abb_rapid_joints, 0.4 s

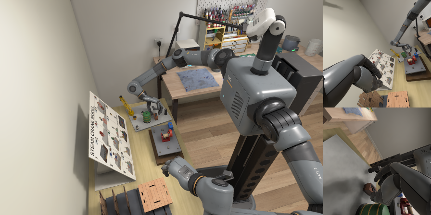R joints 52 61 -79 57 -60 103 -5, 452 -307 52, -10 43 -90, -99 2 12, 31, tips 17 23 124, 26 71 124, 6 70 125, -13 40 66. L joints -19 67 20 115 -61 58 126, 436 263 296, 20 -36 -91, -54 74 -41, 4, tips 17 -36 124, 24 -57 124, 6 -56 125, -13 -57 121. Torso joints 698. Base. Camera 525 620 948, -9 -73 -68, -99 13 -1
T_ROB_R: MoveAbsJ [51.9,60.6,-78.7,56.8,-60.4,102.9,-5.2], vmax, fine, tool0;
T_ROB_R: g_MoveTo 31.0;
T_ROB_R: Set_thumb [16.8,22.9,123.6];
T_ROB_R: Set_index [25.7,70.7,124.3];
T_ROB_R: Set_middle [5.6,70.2,124.9];
T_ROB_R: Set_ring [-13.1,40.0,66.4];
T_ROB_L: MoveAbsJ [-18.9,67.4,19.8,115.0,-60.8,58.2,126.5], vmax, fine, tool0;
T_ROB_L: g_MoveTo 3.7;
T_ROB_L: Set_thumb [17.0,-36.3,123.7];
T_ROB_L: Set_index [24.4,-56.5,124.4];
T_ROB_L: Set_middle [5.6,-56.5,124.9];
T_ROB_L: Set_ring [-13.5,-57.2,121.0];
Set_torso [698.3];
Set_base [0.0,0.0,0.0];

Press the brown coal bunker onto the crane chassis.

T_ROB_R: MoveAbsJ [51.4,59.2,-79.0,55.0,-60.7,102.4,-6.2], vmax, fine, tool0;
T_ROB_R: g_MoveTo 30.9;
T_ROB_R: Set_thumb [16.9,23.0,123.6];
T_ROB_R: Set_index [25.8,71.0,124.2];
T_ROB_R: Set_middle [5.6,70.1,125.0];
T_ROB_R: Set_ring [-13.1,40.0,66.5];
T_ROB_L: g_MoveTo 3.9;
T_ROB_L: Set_thumb [17.0,-36.1,123.0];
T_ROB_L: Set_middle [5.6,-57.1,124.7];
T_ROB_L: Set_ring [-14.0,-57.9,121.0];
